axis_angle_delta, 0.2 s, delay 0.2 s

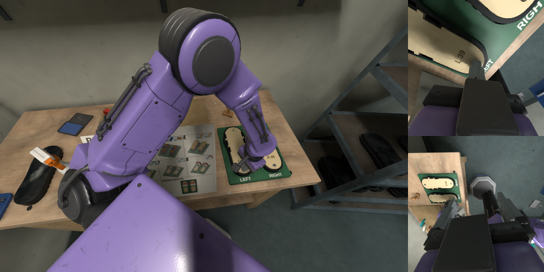R 419 -260 450, 0 0 -100, -62 -78 0, 94. L 414 38 53, 0 0 -100, -47 -88 0, 0. Base. Head 34 55. Camera 109 40 650, 47 32 -82, 56 -83 0

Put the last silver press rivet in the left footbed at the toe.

right position: 0.0 0.0 0.0
left position: 0.0 -0.1 6.0; rotation: -0.79 0.11 0.60 0.1; gripper: 0.0
base: 0.0 0.0 0.0
head: -0.1 -0.1
